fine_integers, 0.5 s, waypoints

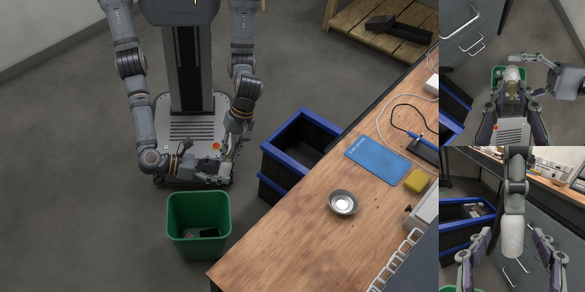R 590 142 686, 0 97 -24, 95 7 29, 72. L 572 158 743, 30 -23 -93, 10 -96 27, 22. Camera 1312 126 1730, -62 0 -79, 1 100 -1
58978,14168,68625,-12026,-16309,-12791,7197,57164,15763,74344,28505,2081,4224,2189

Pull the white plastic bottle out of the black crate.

58867,14139,68733,-12033,-16314,-12787,7194,57151,15822,74235,28507,2096,4221,0
